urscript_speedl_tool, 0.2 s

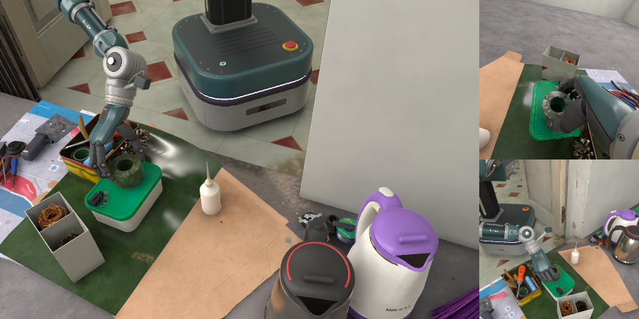R -265 673 598, 29 90 -32, -73 0 -68, 64, tips 15 8 124, 21 87 125, 4 87 125, -13 81 122, -27 83 109. Camera 785, -1 74 67, 100 1 0

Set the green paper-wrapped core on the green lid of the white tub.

speedl(in_tool([-0.006, -0.003, 0.017, 0.00, 0.00, 0.00]), a=5)
rq_move(123)
set_thumb([0.000, 0.000, 0.000])
set_index([0.000, 0.000, 0.000])
set_middle([0.000, 0.000, 0.000])
set_ring([0.000, 0.000, 0.000])
set_little([0.000, 0.000, 0.000])
